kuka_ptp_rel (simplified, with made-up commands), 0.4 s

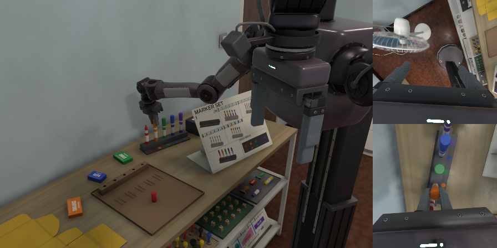R joints 20 34 39 46 21 -85 78, 331 -718 942, -19 -12 -97, -53 85 0, 20. L joints -2 144 19 105 -84 55 119, 396 345 1416, 0 0 -100, 0 -100 0, 110. Torso joints 923. Base. Camera 670 700 1647, -30 -84 -44, -94 34 -1

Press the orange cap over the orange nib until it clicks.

R: PTP_REL {A1 0.43, A2 0.05, A3 0.01, A4 -1.29, A5 0.00, A6 0.91, A7 0.36}
R: GRIP(32.5)
L: PTP_REL {A1 0.12, A2 -0.08, A3 -0.11, A4 0.05, A5 -0.04, A6 -0.03, A7 -0.09}
